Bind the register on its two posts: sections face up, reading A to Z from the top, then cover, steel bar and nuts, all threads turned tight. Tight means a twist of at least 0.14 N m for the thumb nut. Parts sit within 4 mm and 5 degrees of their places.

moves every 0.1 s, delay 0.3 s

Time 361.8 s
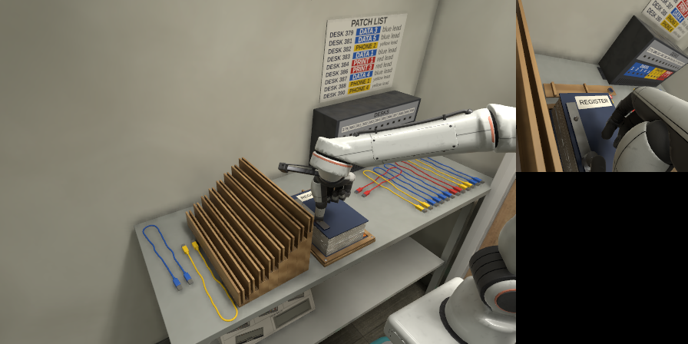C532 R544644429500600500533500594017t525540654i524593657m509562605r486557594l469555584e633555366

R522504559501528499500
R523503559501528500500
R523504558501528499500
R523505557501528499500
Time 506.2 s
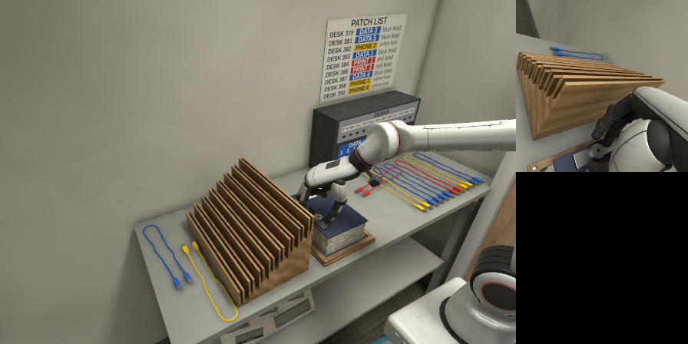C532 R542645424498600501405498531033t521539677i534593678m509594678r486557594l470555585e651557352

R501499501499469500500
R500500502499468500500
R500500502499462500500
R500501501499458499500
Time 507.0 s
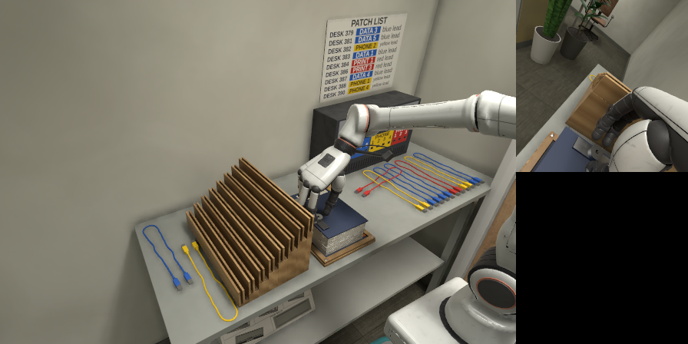C532 R542645425497600499418497442033t521539677i534593678m509594678r486557594l470555585e631555372

R501500499499495498500t500505500i500495500m500495500
Rt501500500i500495500m500495500
Rt500499500i500495500m500495500
Ri500494500m500495500
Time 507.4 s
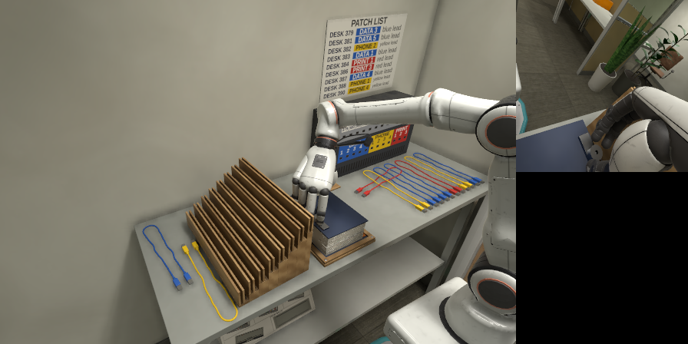C532 R541646425498600497459497409025t521543677i533589678m509590678r486557594l470555585e619559384

Ri500494500m500495500
Ri500499500m500495500
Rt501504499i499498499m500499499
Rt501508498i499496498m500499498r500500498l501500499
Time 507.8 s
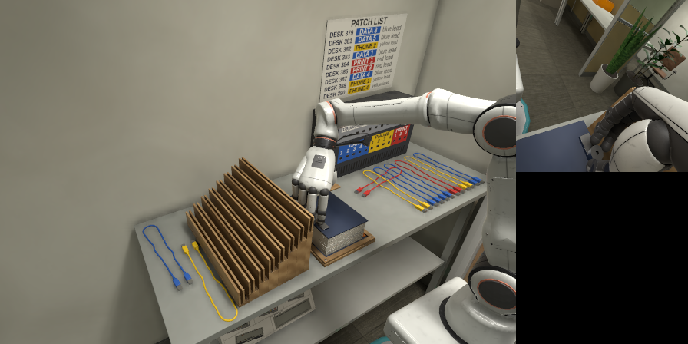C532 R541646425499600497460497409020t521542677i534583679m509583678r486557594l470555585e618559385

Rt501511497i499494498m500497498r500500496l501501496
Rt501508499i499495499r500500496
R501499500500511500500t501507499r500500496l501501496
R502499500500531500500r499500496l501501497
R502499500501544500500t501509498i499494498r499500496l500501497
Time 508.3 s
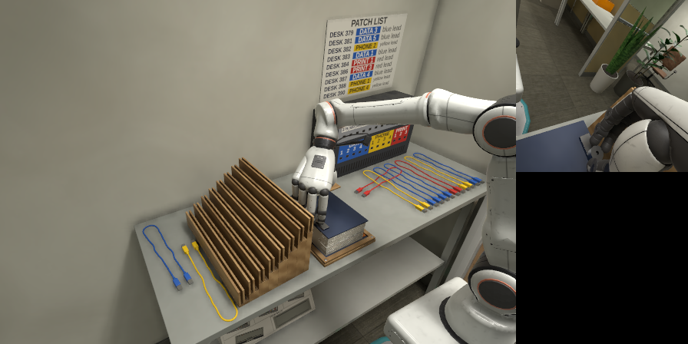C532 R541646425499600497460497409017t521544676i534582678m509582678r486557592l470556583e618559385

R502499499501547501500t502510497m499495498r500501496l500501497
R502499499501547501500i499493498r500501496l500501497
R502499500501542501500r500501496l500501497
R502499499502535501500r500501496l500501497
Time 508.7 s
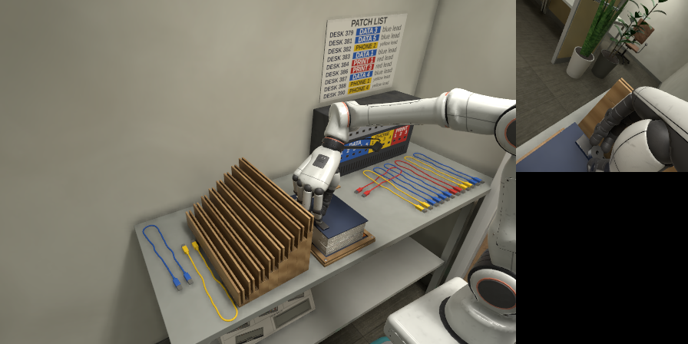C532 R541646425500600497428498431017t520544677i534582679m509582678r486557587l470557578e626557377

R502499499502532501500l500501497
R502499499502529501500r499502498
R502499499502525501500
R502500499502521500500
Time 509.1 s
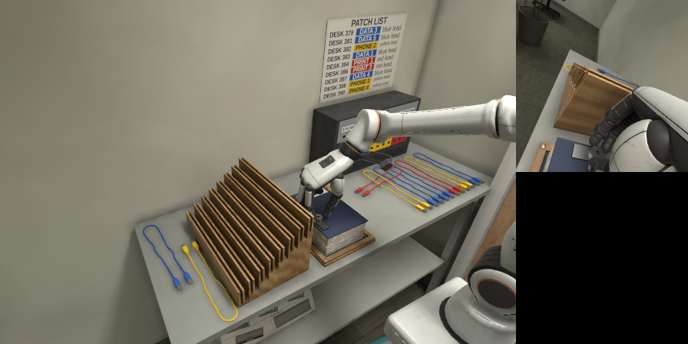C532 R541646425498600497401498487016t521545676i534582679m509582678r486558582l469559574e640555361

R502500499501520500500r500502499
R502499499501520500500
R502499499501520500500
R501500499501520499500
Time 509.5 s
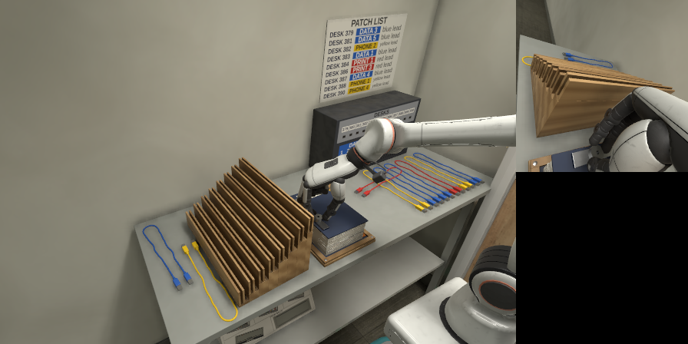C532 R541646425497600499403498526016t521545676i534582679m508582678r486560580l469559572e649557353

R501500499501520499500
R502500499501520500500
R502500499500519500500
R501500500500519499500
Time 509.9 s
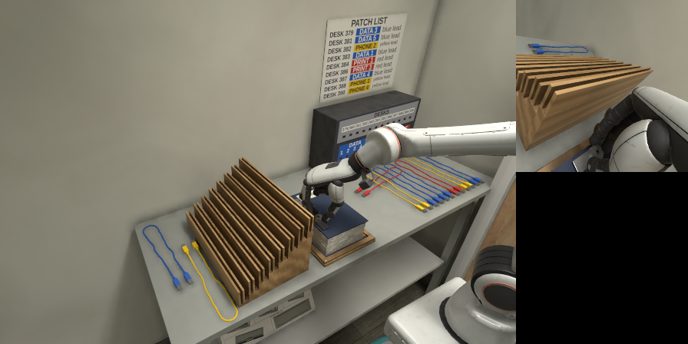C532 R541646425497600500415497553015t521546676i534582679m508582678r486561579l469559572e654558351

R501500499501521499500
R501500499501525499500
R501500500500528499500t500508499i498492497
R501499500500529499500
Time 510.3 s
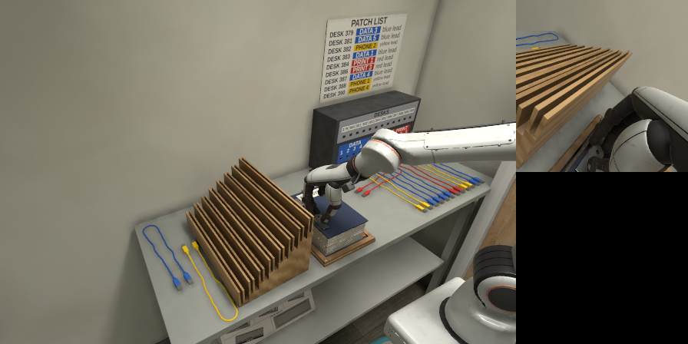C532 R541646425497600501435497576015t521546676i534582679m508582678r486561579l469559572e656558354

R501499500501535499500
R501500500501542499500
R501500500500547498500
R501500500499550498500
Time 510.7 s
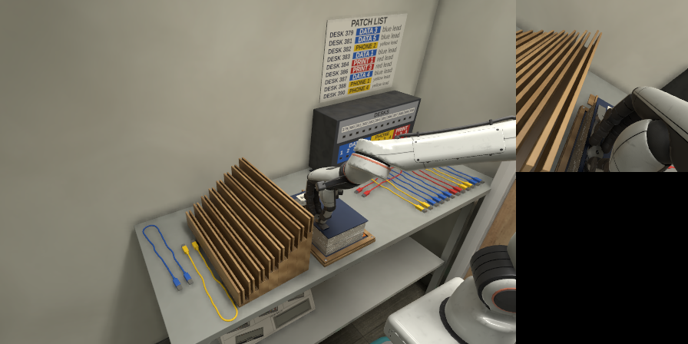C532 R541645425497600502471497596015t521546677i534582679m508582678r486561579l469559572e652557359

R501500500499551498500
R501500500499553498500
R501501499499554499500t500511497i498492498m500495499
R501502499499555499500t500507498i499495499m500498500r500500501l501500501
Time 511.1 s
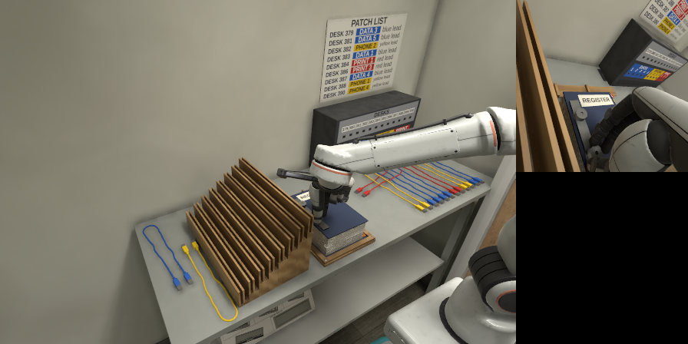C532 R542645425499600503539497592015t521545677i534581678m508581678r486561579l469559572e631555366

R501502500498554499500r500499503l501499503
R501503500498556499500
R501503500498554500500t501505499m500498499r500499503l501499503
R501503500498555501500
